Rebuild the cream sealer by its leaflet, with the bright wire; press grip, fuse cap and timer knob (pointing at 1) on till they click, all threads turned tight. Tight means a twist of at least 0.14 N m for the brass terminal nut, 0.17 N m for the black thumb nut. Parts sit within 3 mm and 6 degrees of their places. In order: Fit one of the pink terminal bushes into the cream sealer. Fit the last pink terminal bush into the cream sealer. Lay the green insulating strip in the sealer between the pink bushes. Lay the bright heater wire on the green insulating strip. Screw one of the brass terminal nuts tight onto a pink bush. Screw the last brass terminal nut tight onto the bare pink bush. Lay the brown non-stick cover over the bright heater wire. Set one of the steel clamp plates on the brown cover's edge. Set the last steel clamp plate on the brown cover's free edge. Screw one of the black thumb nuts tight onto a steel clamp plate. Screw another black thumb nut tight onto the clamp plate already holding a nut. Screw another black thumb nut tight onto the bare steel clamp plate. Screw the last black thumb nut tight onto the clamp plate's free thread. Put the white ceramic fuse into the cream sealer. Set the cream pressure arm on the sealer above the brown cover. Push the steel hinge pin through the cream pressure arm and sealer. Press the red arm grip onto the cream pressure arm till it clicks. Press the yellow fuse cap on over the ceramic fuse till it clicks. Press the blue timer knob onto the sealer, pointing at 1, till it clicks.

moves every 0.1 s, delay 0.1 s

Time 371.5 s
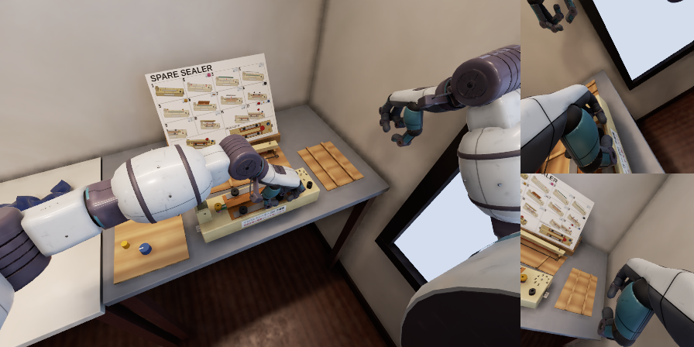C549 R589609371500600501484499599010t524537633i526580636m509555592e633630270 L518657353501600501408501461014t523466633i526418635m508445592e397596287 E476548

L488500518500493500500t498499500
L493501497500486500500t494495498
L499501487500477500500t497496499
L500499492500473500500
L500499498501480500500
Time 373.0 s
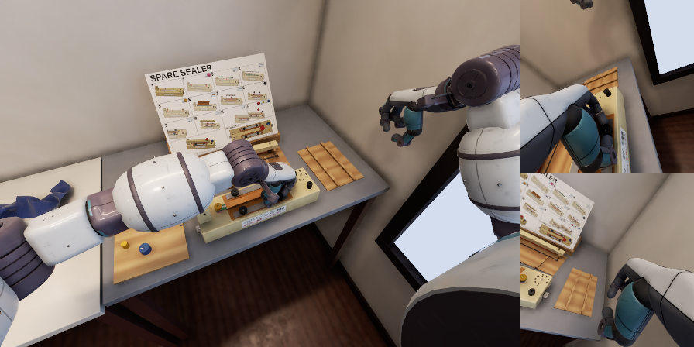C549 R589609371500600501484499599010t524537633i526580636m509555592e633630270 L516657357501600501428501431012t524467633i527424636m508445592e396600284 E476548

L499500500500503500500t501485495i502512493m500500497
L500500500500508500500t502476490i504520487m500500496
L500500500500512500500t503475488i505523486
L501499500500514500500t503475488i504524486m500500496
L501499500499515500500t504475488m500500496
L501499501499515500500m500500496
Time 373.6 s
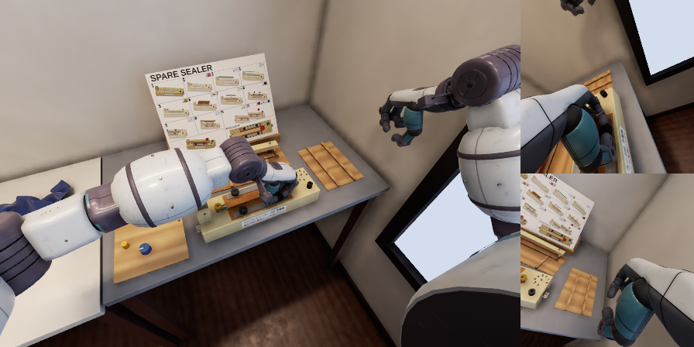C549 R589609371500600501484499599010t524537633i526580636m509555592e633630270 L516658357501600501419501442007t524462632i527425634m508445588e396598285 E476548

L501499501500514500500m500500496e502489507
L501500500500514499500
L501500501500514499500m500500496
L501500500499515500500
L501499500500515500500m500499497
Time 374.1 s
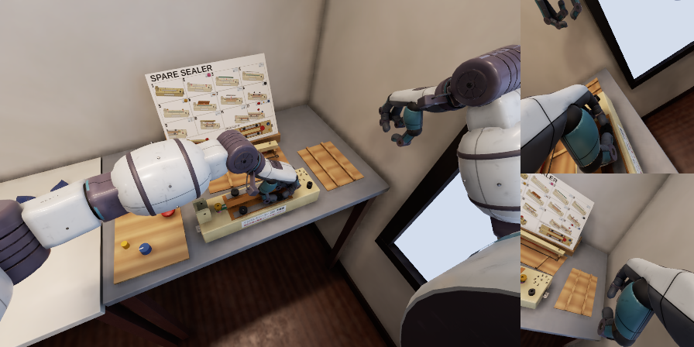C549 R589609371500600501484499599010t524537633i526580636m509555592e633630270 L516658358501600501407501463007t525462633i527425635m508445582e396594288 E476548

L502499500500515500500
L501499500500512500500
L501499500499509500500
L501500500499506500500
L501499500500505500500
